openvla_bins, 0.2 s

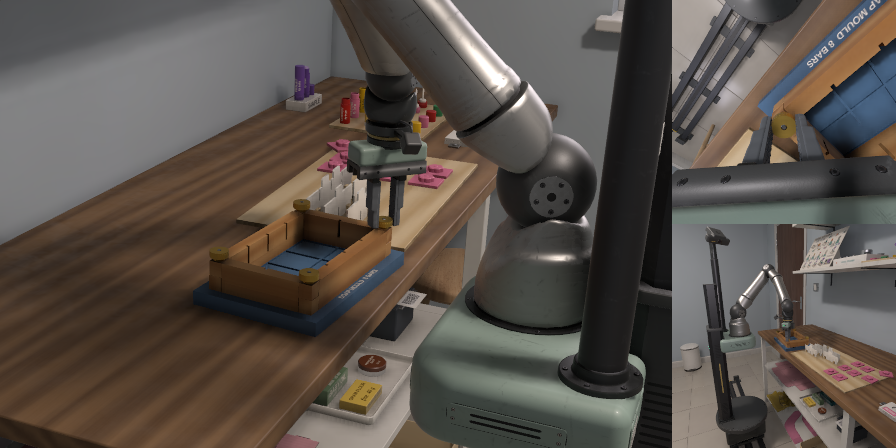R 73 -9 1598, -4 93 36, -92 11 -39, 24. Base. Camera 639, 4 -93 -36

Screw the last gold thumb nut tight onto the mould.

128 128 128 125 189 153 43 128 128 128
